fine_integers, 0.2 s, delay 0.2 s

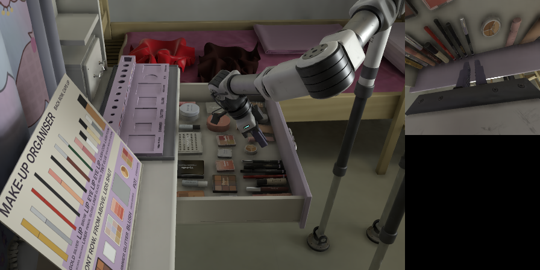R 503 -28 83, -55 11 -83, -19 -98 0, 12. Base. Camera 884 899 804, -17 -80 -58, -98 20 2
50280,-2819,8347,-29399,2819,8948,1226,0,0,0

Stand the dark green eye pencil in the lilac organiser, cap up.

49491,-2750,4944,-29242,2794,9221,1226,-1,3,0
